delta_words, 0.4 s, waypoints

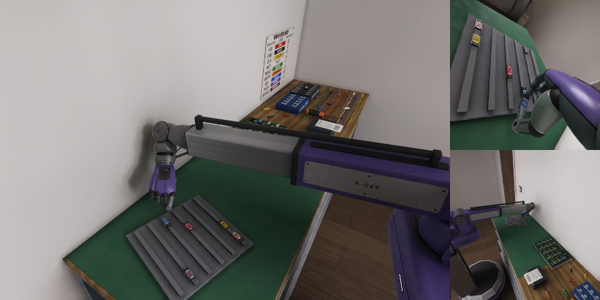R -169 609 593, -10 100 -2, 11 -1 -99, 10, tips 18 25 104, 18 69 105, 7 32 73, -8 28 66, -17 31 58. Base. Camera 654, 1 55 83, 100 -2 0

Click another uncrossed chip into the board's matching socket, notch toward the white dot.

R right 22 away 113 cw 27 tipright 3 close 10t500513495i502486493m500500499r500500498l501500500 B500500500
